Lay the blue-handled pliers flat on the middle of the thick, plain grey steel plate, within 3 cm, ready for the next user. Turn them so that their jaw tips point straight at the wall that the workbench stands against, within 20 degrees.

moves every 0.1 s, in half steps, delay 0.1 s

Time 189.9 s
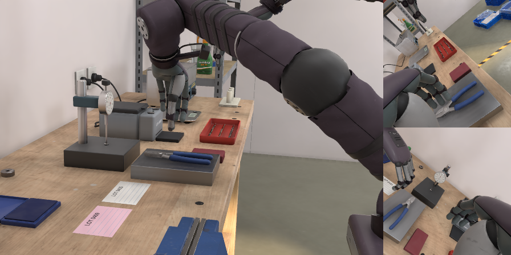C514 R536535562500600500402500517114t515476637i521609641m504609641r487610636l472611618e650496541 L493563514500600500481500402070t515501639i521416640m504415640r487414636l473412621e546526423

hold
hold
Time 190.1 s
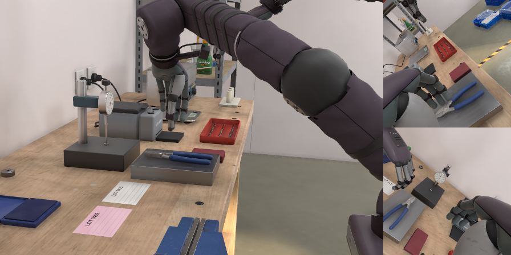C514 R536535562500600500402500517114t515476637i521609641m504609641r487610636l472611618e651496541 L493563514500600500481500402070t515501639i521416640m504415640r487414636l473412621e546526423

hold
hold
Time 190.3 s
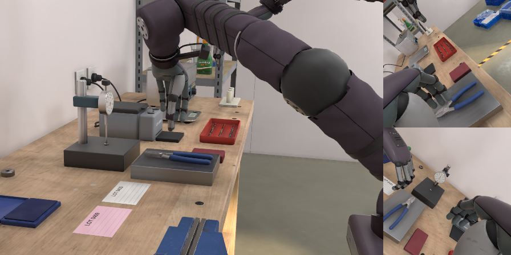C514 R536535562500600500402500517114t515476637i521609641m504609641r487610636l472611618e651496541 L493563514500600500481500402070t515501639i521416640m504415640r487414636l473412621e546526423

hold
hold
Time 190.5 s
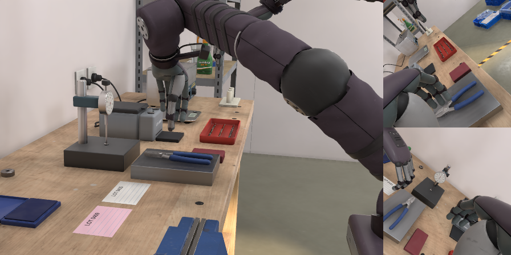C514 R536535562500600500402500517114t515476637i521609641m504609641r487610636l472611618e651496541 L493563514500600500481500402070t515501639i521416640m504415640r487414636l473412621e546526423

done
